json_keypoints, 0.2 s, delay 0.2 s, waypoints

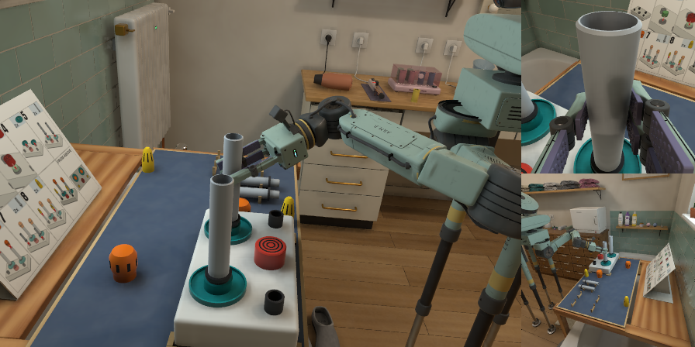R 727 181 217, 82 43 -38, 47 -88 1, 34. Base. Camera 671 929 603, 0 -89 -46, -100 -4 8
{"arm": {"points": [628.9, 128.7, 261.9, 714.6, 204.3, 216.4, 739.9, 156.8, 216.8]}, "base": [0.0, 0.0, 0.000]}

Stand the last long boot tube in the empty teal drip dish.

{"arm": {"points": [629.1, 128.5, 262.6, 710.0, 213.3, 217.5, 744.7, 147.9, 217.5]}, "base": [-0.2, 0.1, 0.000]}
